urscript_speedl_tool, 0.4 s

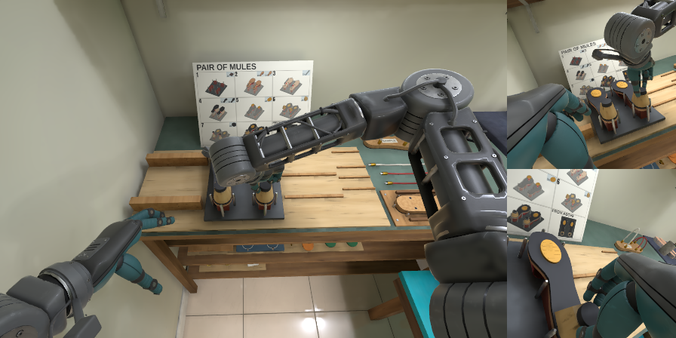R 29 506 370, 3 100 3, 70 -4 72, 34, tips 15 22 124, 24 71 126, 6 73 125, -10 43 56. L -166 416 151, 37 91 18, 2 18 -98, 96, tips 15 12 123, 21 -106 124, 4 -106 125, -13 -107 122. Head -46 50. Camera 1523, 0 77 64, 100 0 0

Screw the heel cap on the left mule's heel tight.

speedl(in_tool([-0.004, -0.001, 0.001, 0.02, 0.07, -2.06]), a=5) # right
rq_move(142) # right
set_thumb([0.001, -0.003, 0.001]) # right
set_index([-0.002, 0.002, 0.001]) # right
set_middle([0.000, -0.001, 0.001]) # right
set_ring([0.000, -0.004, 0.016]) # right
speedl(in_tool([0.000, 0.000, 0.000, 0.00, 0.00, 0.00]), a=5) # left
rq_move(0) # left
set_thumb([0.000, 0.000, 0.000]) # left
set_index([0.000, 0.000, 0.000]) # left
set_middle([0.000, 0.000, 0.000]) # left
set_ring([0.000, 0.000, 0.000]) # left
set_head([0.00, 0.00])
